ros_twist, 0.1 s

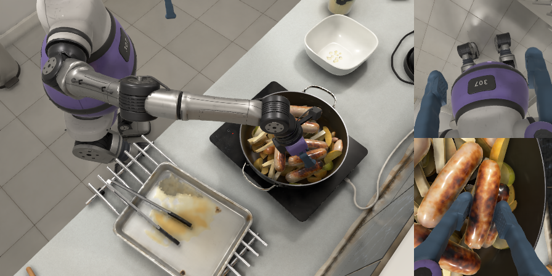R 714 -538 115, 46 -14 -88, 20 -95 25, 29. L 371 -63 253, 0 0 -100, 0 -100 0, 100. Camera 489 -937 1030, -4 46 -89, 100 -5 -7

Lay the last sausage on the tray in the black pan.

right_twist: {linear: {x: 0.000, y: 0.000, z: 0.000}, angular: {x: 0.00, y: 0.00, z: 0.00}}
right_gripper: {position: 0.040}
left_twist: {linear: {x: 0.000, y: 0.000, z: 0.000}, angular: {x: 0.00, y: 0.00, z: 0.00}}
left_gripper: {position: 0.100}
